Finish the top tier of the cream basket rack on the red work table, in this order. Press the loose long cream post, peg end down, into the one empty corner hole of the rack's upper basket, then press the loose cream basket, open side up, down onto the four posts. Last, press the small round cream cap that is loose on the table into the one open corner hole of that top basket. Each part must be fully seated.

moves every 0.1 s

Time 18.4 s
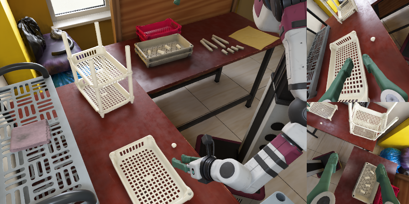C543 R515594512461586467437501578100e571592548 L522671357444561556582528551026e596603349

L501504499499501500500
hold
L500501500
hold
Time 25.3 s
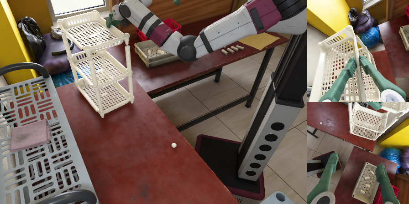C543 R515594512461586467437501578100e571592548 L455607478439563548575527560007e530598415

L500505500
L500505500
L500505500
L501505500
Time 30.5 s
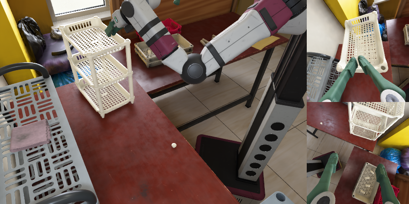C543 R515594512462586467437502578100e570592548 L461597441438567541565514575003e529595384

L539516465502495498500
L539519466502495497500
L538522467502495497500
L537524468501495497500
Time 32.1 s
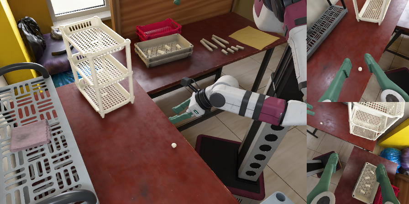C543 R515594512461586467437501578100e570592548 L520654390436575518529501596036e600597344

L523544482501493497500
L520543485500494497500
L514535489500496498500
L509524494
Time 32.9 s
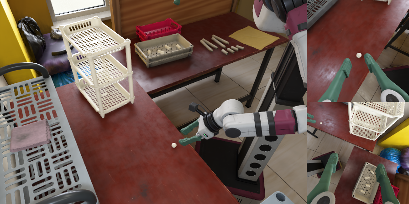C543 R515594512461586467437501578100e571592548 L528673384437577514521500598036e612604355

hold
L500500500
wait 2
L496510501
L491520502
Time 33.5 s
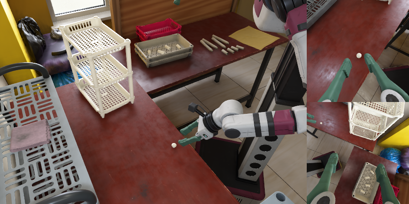C543 R515594512461586467437501578100e571592548 L527675384438577514521500598036e611605356

L488523503
L487522503
L489517503
L491512502
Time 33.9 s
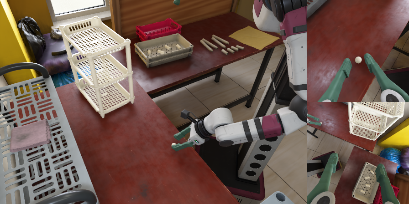C543 R515594512461586467437501578100e570592548 L522684385438577514522500598036e606612363

L493509501
L494507501
L497504501
L499501500
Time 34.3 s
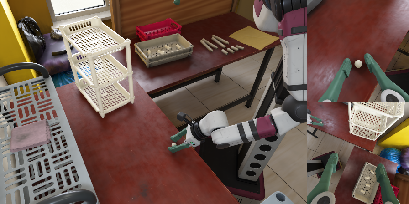C543 R515594512461586467437501578100e571592548 L519687386438577514522500598036e603614365

hold
L500500500500500501479
hold
hold
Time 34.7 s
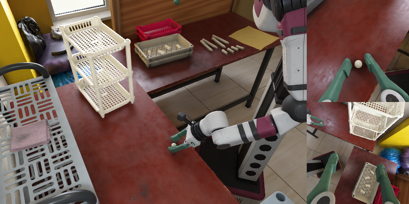C543 R515594512461586467437501578100e571592548 L519688386437576514522500598036e603614365

hold
hold
hold
hold
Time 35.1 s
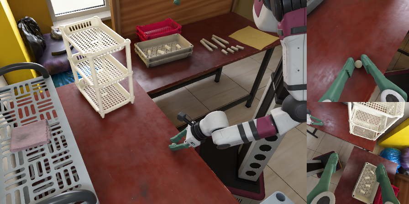C543 R515594512461586467437501578100e571592548 L519688386437576514522500598018e603614365

hold
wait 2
L499488501
L498474503
L494463507500502499500
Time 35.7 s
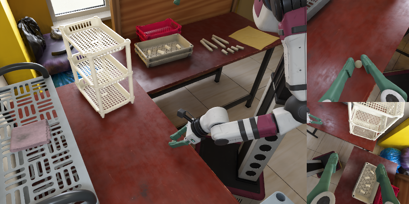C543 R515594512461586467437501578100e571592548 L519684386437576514522500598017e604612362

L490456512500504499500
L487453517500506500500
L484454520500508500500
L482456523500509499500
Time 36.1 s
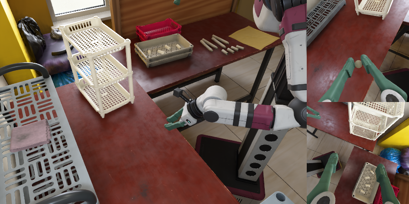C543 R515594512461586467437501578100e571592548 L513662393438576519530500596017e598607353

L482457525500510499500
L481458526501510500500
L481460526501509500500
L480460527500509499500
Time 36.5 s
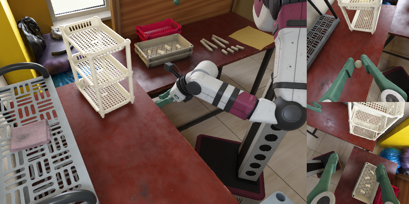C543 R515594512461586467437501578100e571592548 L505643405442577528543499590017e582605350

L479461529500508499500
L479462530500508500500
L478463530500508500500
L478464531501507501500
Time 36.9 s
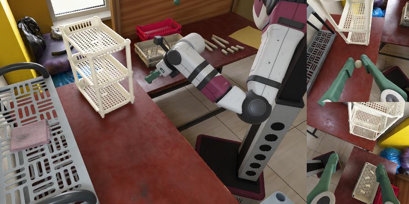C543 R515594512461586467437501578100e571592548 L496626418447577534554500584017e562605357

L478465532501506501500
L477466532500505501500
L476467533500505501500
L476469534500506501500
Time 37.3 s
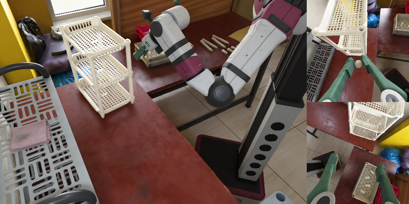C543 R515594512461586467437501578100e570592548 L486611432449577539561500579017e543603372

L476472535500507500500
L477478533500506500500
L480486529500504501500
L487497520
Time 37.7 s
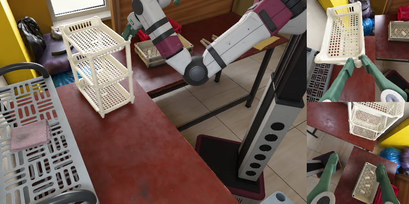C543 R515594512461586467437501578100e570592548 L476601447453577543568500574017e531598388

L493505510
L497506503
L499504499
L500502499501500500500
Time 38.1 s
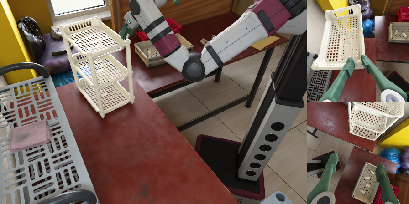C543 R515594512461586467437501578100e570592548 L474603450452576544568500573017e531599391

hold
hold
L501502500
L501504499
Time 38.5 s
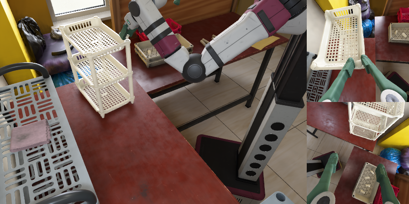C543 R515594512461586467437501578100e570592548 L474604450453576544568500573017e531600391

L500505499
L500505499
L500506500
L501506500
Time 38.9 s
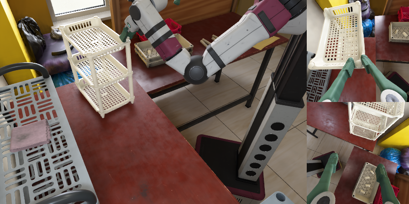C543 R515594512461586467437501578100e571592548 L474606449453576544568500573017e533601391

L501505500
L500506500
L500500500
hold
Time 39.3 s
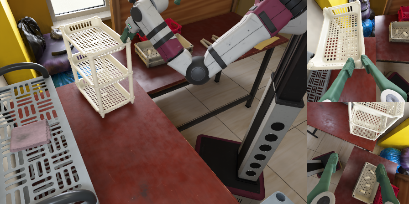C543 R515594512461586467437501578100e571592548 L475607449452576544568500573017e533602391

hold
hold
hold
hold
L500496500
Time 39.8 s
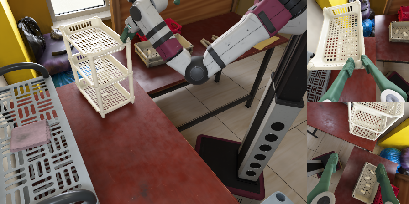C543 R515594512461586467437501578100e571592548 L474607450453576544568500573017e533602391

L500492500
L500493500
L500496500
hold
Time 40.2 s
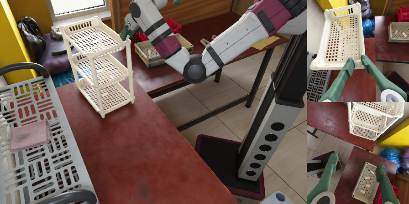C543 R515594512461586467437501578100e570592548 L474604450453576544568500573017e531600391

hold
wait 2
L500501500
L501503500
L501505500
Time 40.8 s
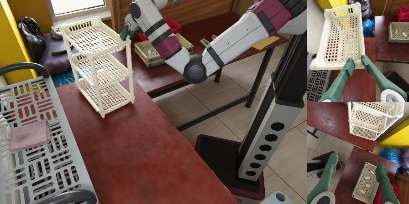C543 R515594512461586467437501578100e571592548 L474605450453576544568500573017e532600391

L501505500
L500505500
L500505500
L500505500
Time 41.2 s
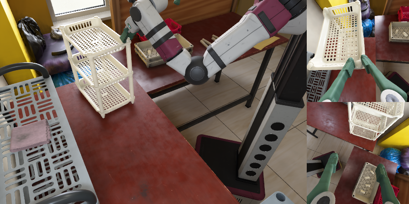C543 R515594512461586467437501578100e571592548 L474607450452576544568500573017e533602391

L500500500
hold
hold
hold
hold
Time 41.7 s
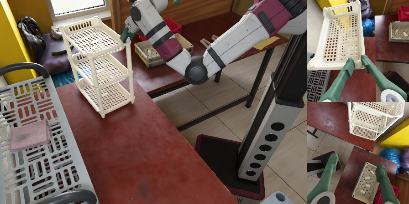C543 R515594512461586467437501578100e571592548 L474607450453576544568500573017e533602391

hold
L500500500500500500507
hold
hold
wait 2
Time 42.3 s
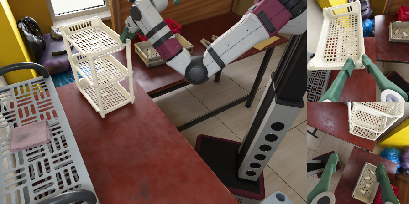C543 R515594512461586467437501578100e571592548 L474606450453576544568500573024e533602391

hold
hold
L500496499
L501490498500500500475
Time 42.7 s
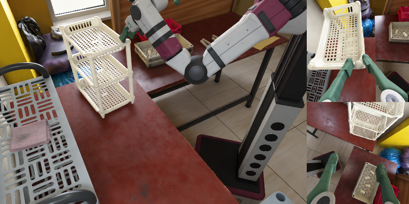C543 R515594512461586467437501578100e571592548 L474605449453576544568500573025e532601391

L501490499
hold
L500498500
hold
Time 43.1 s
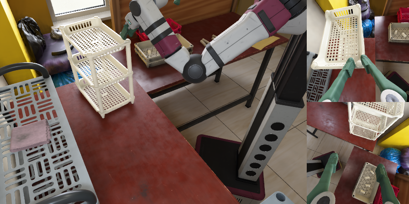C543 R515594512461586467437501578100e571592548 L474603449453576544568500573013e531600391

L500500500
hold
hold
hold
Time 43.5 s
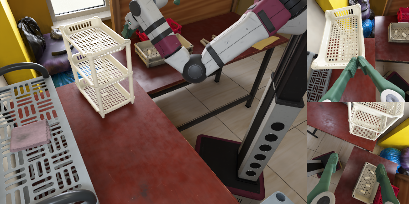C543 R515594512461586467437501578100e571592548 L474603449453576544568500573000e531600391

L500501500
L500504500
L500505500
L500505500
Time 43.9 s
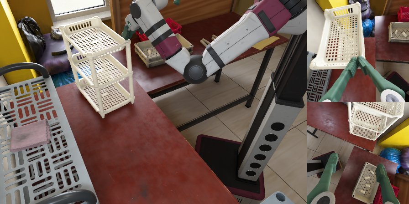C543 R515594512461586467437501578100e571592548 L474605449453576544568500573000e532600391

L501506500
L501505500
L500505500
hold
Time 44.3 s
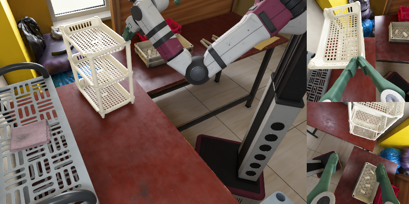C543 R515594512461586467437501578100e571592548 L475606449452576544568500573000e533601391

L499503500
hold
hold
L500491499
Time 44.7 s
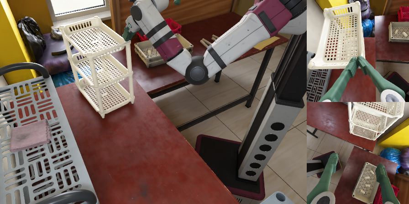C543 R515594512461586467437501578100e571592548 L475606449452576544568500573000e533601391

L502480498500500500540
L509476492500501500540
L517480485500501500540
L523487480500500500540
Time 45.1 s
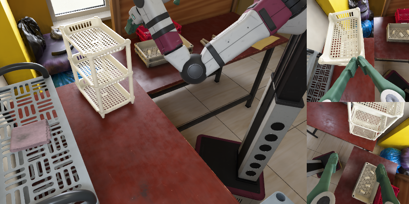C543 R515594512462586467437502578100e571592548 L480596445452576545568500573003e530597386

L525493478500500500540
L520496481500500499540
L514498487500500499540
L507499494500500499536
